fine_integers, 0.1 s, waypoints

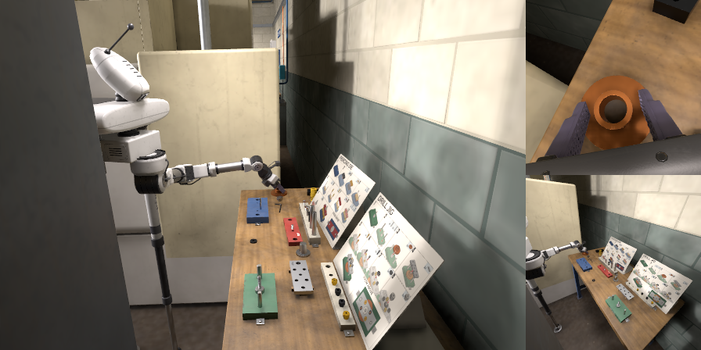R 591 634 28, 40 49 -77, 77 -64 0, 58. Camera 1011 -1083 699, -27 91 -32, 96 28 -3
59136,63427,2824,-24553,-11563,-8737,5786

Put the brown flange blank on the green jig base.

59155,63414,2797,-24561,-11475,-8769,2074
